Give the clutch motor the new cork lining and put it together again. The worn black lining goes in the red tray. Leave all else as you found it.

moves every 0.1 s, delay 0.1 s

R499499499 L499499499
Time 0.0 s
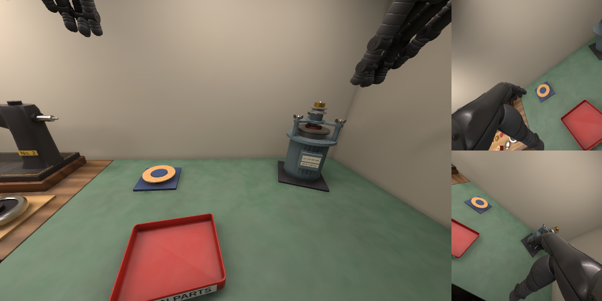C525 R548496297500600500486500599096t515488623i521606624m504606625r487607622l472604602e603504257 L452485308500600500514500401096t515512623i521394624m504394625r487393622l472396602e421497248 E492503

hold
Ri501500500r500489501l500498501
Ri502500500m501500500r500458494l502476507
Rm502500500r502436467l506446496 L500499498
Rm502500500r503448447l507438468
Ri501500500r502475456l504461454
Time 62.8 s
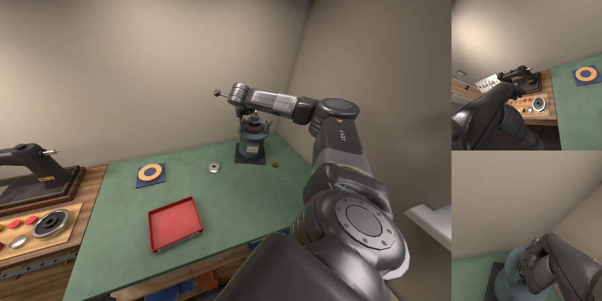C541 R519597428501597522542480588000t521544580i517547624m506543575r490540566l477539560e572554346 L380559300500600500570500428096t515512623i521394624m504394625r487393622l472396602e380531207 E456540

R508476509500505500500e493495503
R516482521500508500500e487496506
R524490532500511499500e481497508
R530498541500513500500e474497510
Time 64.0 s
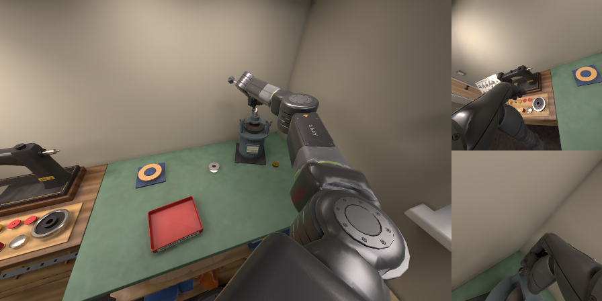C541 R539598455507598521567480571000t521544580i517547624m506543575r490540566l477539560e550554353 L380559300500600500570500428096t515512623i521394624m504394625r487393622l472396602e380531207 E456540

R492502492
R491499490
R492498490
R494498491
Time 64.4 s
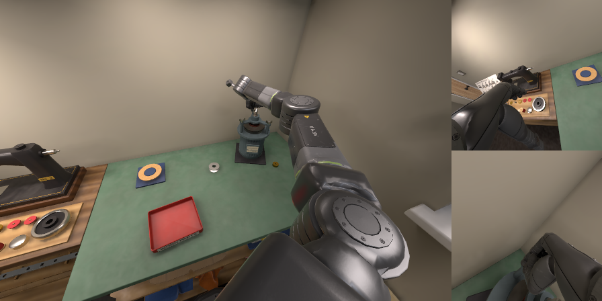C541 R536600452508597521567479571000t521544580i517549625m506543575r490540566l477539560e551555352 L380558300500600500570500428096t515512623i521394624m504394625r487393622l472396602e380531207 E456540

R495498492
R498498494
R500498495
R504497494
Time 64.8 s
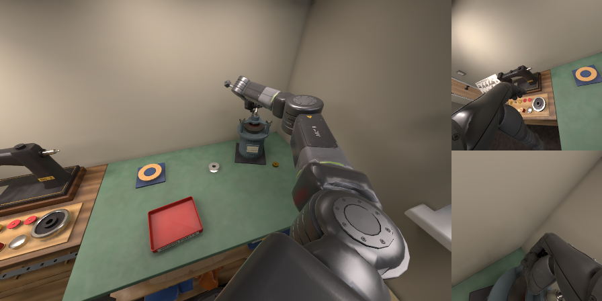C541 R535600450508597521567479571000t521544580i517548625m506543575r490540566l477539560e553555352 L380559300500600500570500428096t515512623i521394624m504394625r487393622l472396602e380531207 E456540

R506497493i500499500
R508498493
R509498493
R511498494
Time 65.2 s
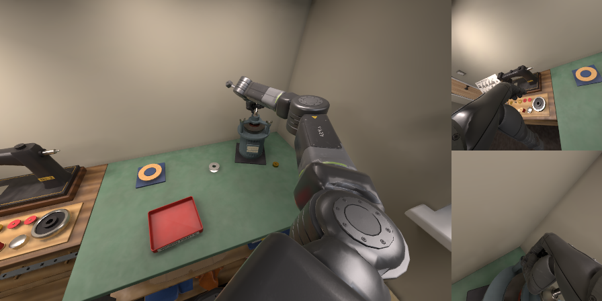C541 R537600449507597521567479571000t521544580i518546624m506543575r490540566l477539560e556554351 L380559300500600500570500428096t515512623i521394624m504394625r487393622l472396602e380531207 E456540

R513498495
R513498497
R513498499
R512499502i499505502
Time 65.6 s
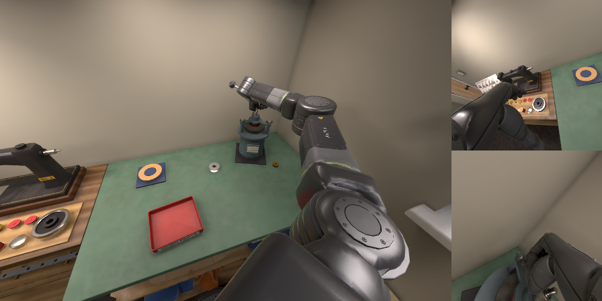C541 R541600448508597521567479571000t521544580i518543623m506543575r490540566l477539560e561554350 L381558300500600500570500428096t515512623i521394624m504394625r487393622l472396602e380531207 E456540

R510499504
R506499505i499506502
R502498506i498506502
R498498507i499505502
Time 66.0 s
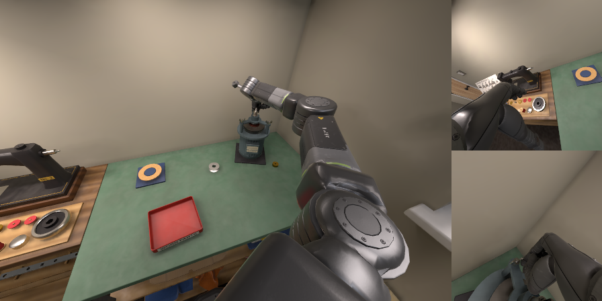C541 R544600450508597521567480571000t521544580i517547624m506543575r490540566l477539560e560555350 L380558300500600500570500428096t515512623i521394624m504394625r487393622l472396602e380531208 E456540

R496498507
R494498506i499504501
R492498505i499503501
R490498503
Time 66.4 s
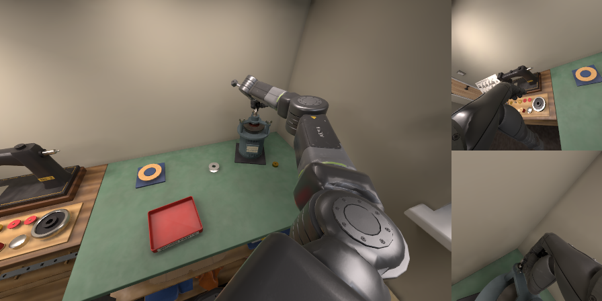C541 R542600453508598521567480571000t521544580i517549625m506543575r490540566l477539560e556555352 L380559300500600500570500428096t515512623i521394624m504394625r487393622l472396602e380531207 E456540

R489498501
R488498499i500499500
R488498498i500499500
R489498496
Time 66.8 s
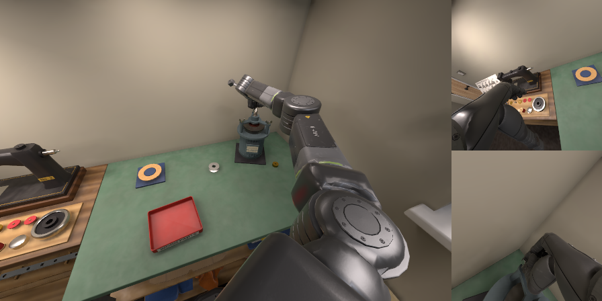C541 R539600453508597521567479571000t521544580i516554626m506543575r490540566l477539560e551555352 L380559300500600500570500428096t515512623i521394624m504394625r487393622l472396602e379531207 E456540

R491498493i501495499
R494498491i501493498
R497498490
R500498490i501492497
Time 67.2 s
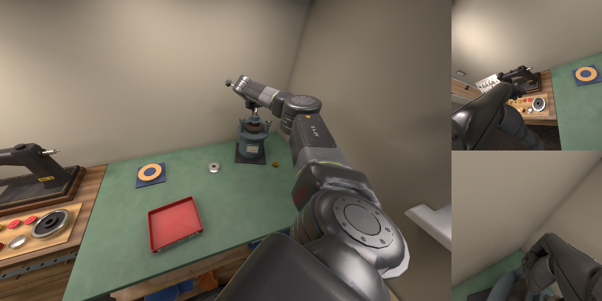C541 R536600451507597521567479571000t521544580i516554626m506543575r490540566l477539560e552555352 L380559300500600500570500428096t515512623i521394624m504394625r487393622l472396602e380531207 E456540

R503498489i501494498
R507498489i501495498
R510498490i500498500
R512498493i500498500
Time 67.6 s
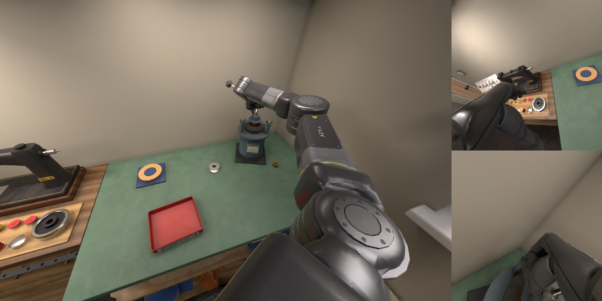C541 R537600448507597521567479572000t521544580i518547624m506543575r490540566l477539560e558554351 L380559300500600500570500428096t515512623i521394624m504394625r487393622l472396602e380531207 E456540

R514498495
R514498497i500499500
R514498499i500499500
R512499502
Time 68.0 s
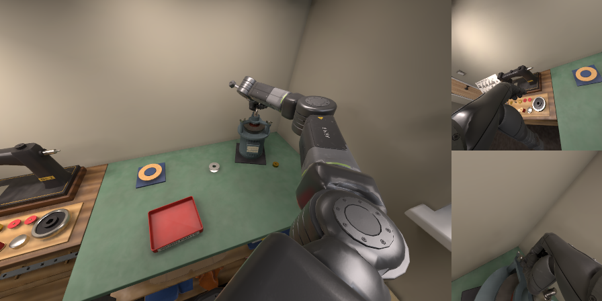C541 R541599448507597521567479572000t521544580i518543623m506543575r490540566l477539560e561554350 L380558300500600500570500428096t515512623i521394624m504394625r487393622l472396602e380531207 E456540

R510499504i499501501
R507499505i499504502
R504499506i499505502
R500499507
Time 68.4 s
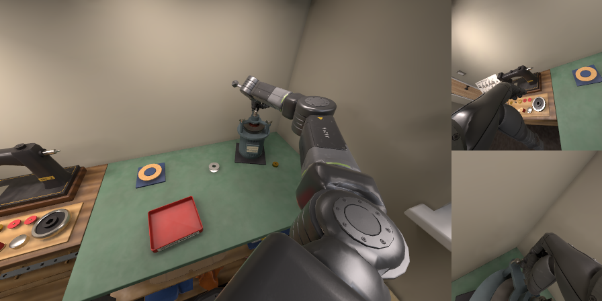C541 R543600450507597521567480571000t521544580i518543623m506543575r490540566l477539560e560555351 L380558300500600500570500428096t515512623i521394624m504394625r487393622l472396602e380531208 E456540

R497498507i499504501
R494498506i499504501
R492498505i499504501
R489498503
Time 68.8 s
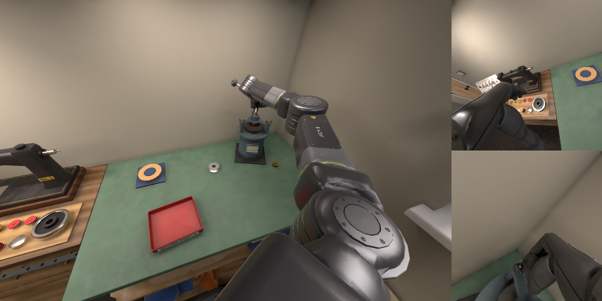C541 R542600453508598521567480571000t521544580i517546624m506543575r490540566l477539560e555555352 L380559300500600500570500428096t515512623i521394624m504394625r487393622l472396602e379531208 E456540

R487498501i499505501
R486498499i499505501
R487498497
R489498494
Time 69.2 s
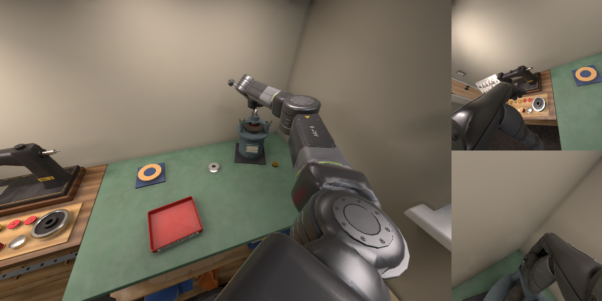C541 R538600453508597521567479571000t521544580i517551625m506543575r490540566l477539560e551555352 L380559300500600500570500428096t515512623i521394624m504394625r487393622l472396602e379531207 E456540

R490498492i499501500
R494498491i499500500
R498498491i500499500
Ri500498499
